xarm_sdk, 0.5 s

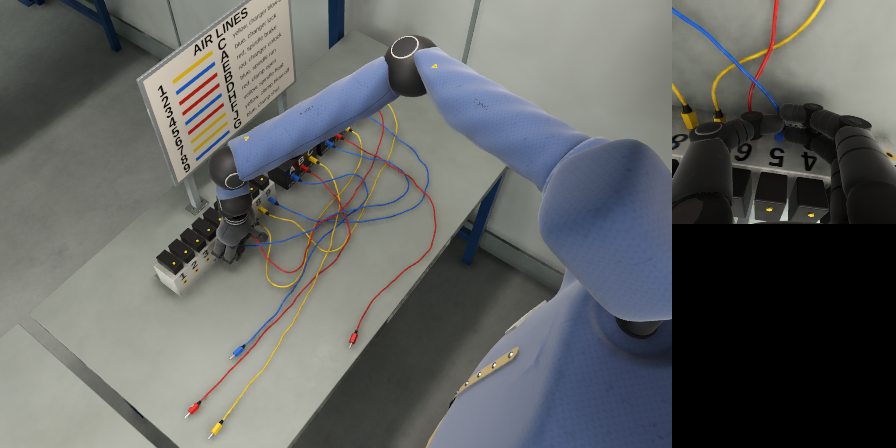R 856 -58 887, 18 -3 -98, -13 99 -5, 0, tips 0 -12 158, 15 4 159, -15 10 160. Base. Camera 125 410 2230, 36 -42 -83, -76 -65 0
arm.set_servo_cartesian([855.6, -58.0, 887.3, -176.8, 10.2, -172.1])
arm.set_gripper_position(0)
arm.move_thumb(0.0, -11.6, 158.0)
arm.move_index(15.2, 4.4, 159.3)
arm.move_middle(-15.2, 10.4, 160.5)
base.move(0.0, 0.0, 0.0)

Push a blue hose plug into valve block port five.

arm.set_servo_cartesian([854.6, -57.8, 888.0, -176.9, 10.2, -172.0])
arm.set_gripper_position(117)
arm.move_thumb(0.0, -23.7, 160.0)
arm.move_index(15.2, 22.0, 160.1)
arm.move_middle(-15.2, 21.8, 160.4)
base.move(-0.2, 0.0, 0.0)
